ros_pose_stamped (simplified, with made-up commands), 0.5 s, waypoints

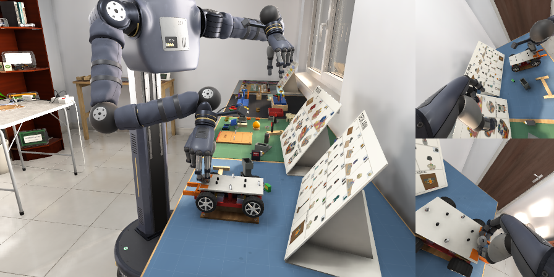R 476 -189 856, -1 0 -100, 55 -84 0, 19, tips 15 30 124, 25 64 125, 5 63 125, -10 43 56, -22 42 51. L 430 200 1103, 1 0 -100, -87 50 0, 46, tips 15 -5 124, 15 -88 125, 6 -44 74, -10 -40 66, -22 -39 60. Base. Camera 996 -686 1216, -68 66 -33, 70 72 0
right_pose: {position: {x: 0.4759, y: -0.1890, z: 0.8558}, orientation: {x: -0.959, y: -0.285, z: 0.003, w: 0.001}}
right_gripper: {position: 0.0189}
right_thumb: {thumb_x: 0.0152, thumb_y: 0.0299, thumb_z: 0.1238}
right_index: {index_x: 0.0248, index_y: 0.0642, index_z: 0.1254}
right_middle: {middle_x: 0.0052, middle_y: 0.0635, middle_z: 0.1251}
right_ring: {ring_x: -0.0102, ring_y: 0.0431, ring_z: 0.0561}
right_little: {little_x: -0.0219, little_y: 0.0418, little_z: 0.0511}
left_pose: {position: {x: 0.4299, y: 0.2000, z: 1.1030}, orientation: {x: -0.500, y: 0.866, z: 0.000, w: 0.004}}
left_gripper: {position: 0.0459}
left_thumb: {thumb_x: 0.0151, thumb_y: -0.0050, thumb_z: 0.1243}
left_index: {index_x: 0.0153, index_y: -0.0883, index_z: 0.1253}
left_middle: {middle_x: 0.0061, middle_y: -0.0435, middle_z: 0.0740}
left_ring: {ring_x: -0.0097, ring_y: -0.0399, ring_z: 0.0659}
left_little: {little_x: -0.0217, little_y: -0.0386, little_z: 0.0598}
base: {forward: 0.0000, left: 0.0000, turn_left: 0.000}

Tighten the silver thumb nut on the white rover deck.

right_pose: {position: {x: 0.4761, y: -0.1889, z: 0.8559}, orientation: {x: -0.766, y: -0.642, z: 0.001, w: 0.001}}
right_gripper: {position: 0.0353}
right_thumb: {thumb_x: 0.0153, thumb_y: 0.0223, thumb_z: 0.1237}
right_index: {index_x: 0.0238, index_y: 0.0724, index_z: 0.1254}
right_middle: {middle_x: 0.0062, middle_y: 0.0731, middle_z: 0.1251}
right_ring: {ring_x: -0.0102, ring_y: 0.0418, ring_z: 0.0605}
right_little: {little_x: -0.0220, little_y: 0.0405, little_z: 0.0543}
left_pose: {position: {x: 0.4302, y: 0.2000, z: 1.1031}, orientation: {x: -0.496, y: 0.868, z: 0.001, w: 0.006}}
left_thumb: {thumb_x: 0.0149, thumb_y: -0.0044, thumb_z: 0.1243}
left_middle: {middle_x: 0.0061, middle_y: -0.0435, middle_z: 0.0734}
left_ring: {ring_x: -0.0098, ring_y: -0.0398, ring_z: 0.0659}
left_little: {little_x: -0.0213, little_y: -0.0396, little_z: 0.0587}
